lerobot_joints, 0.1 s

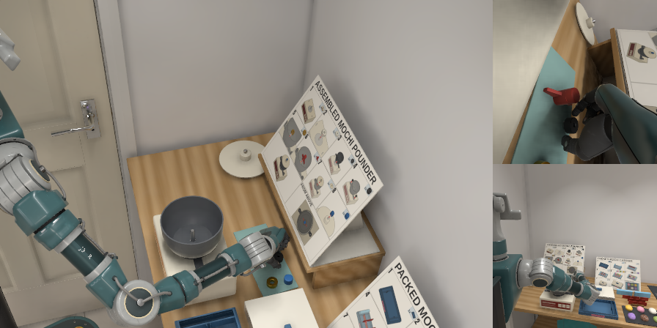R joints 26 48 -28 74 79 -44 -74, 618 -342 24, 40 -19 -90, 52 86 5, 21, tips 15 21 124, 16 72 125, 6 44 74, -10 41 66, -22 39 60. Torso joints 800. Base. Camera -43 -1171 1449, 39 58 -71, 85 -53 3
{"j1.pos": 25.8, "j2.pos": 47.9, "j3.pos": -27.6, "j4.pos": 73.7, "j5.pos": 79.0, "j6.pos": -43.7, "j7.pos": -74.4, "grip.pos": 22, "thumb_x.pos": 15.1, "thumb_y.pos": 21.3, "thumb_z.pos": 124.0, "index_x.pos": 15.6, "index_y.pos": 71.9, "index_z.pos": 125.1, "middle_x.pos": 6.1, "middle_y.pos": 43.6, "middle_z.pos": 74.0, "ring_x.pos": -9.9, "ring_y.pos": 40.5, "ring_z.pos": 66.0, "little_x.pos": -21.7, "little_y.pos": 38.9, "little_z.pos": 60.0, "t1.pos": 799.6, "forward.pos": 0.0, "left.pos": 0.0, "turn_left.pos": 0.0}

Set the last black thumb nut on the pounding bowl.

{"j1.pos": 25.9, "j2.pos": 47.9, "j3.pos": -27.6, "j4.pos": 73.5, "j5.pos": 79.1, "j6.pos": -43.7, "j7.pos": -74.6, "grip.pos": 21, "thumb_x.pos": 15.1, "thumb_y.pos": 23.7, "thumb_z.pos": 124.0, "index_x.pos": 15.0, "index_y.pos": 70.0, "index_z.pos": 125.1, "middle_x.pos": 6.5, "middle_y.pos": 43.8, "middle_z.pos": 74.0, "ring_x.pos": -9.9, "ring_y.pos": 40.6, "ring_z.pos": 66.1, "little_x.pos": -21.2, "little_y.pos": 39.7, "little_z.pos": 59.4, "t1.pos": 799.6, "forward.pos": 0.2, "left.pos": 0.0, "turn_left.pos": 0.0}
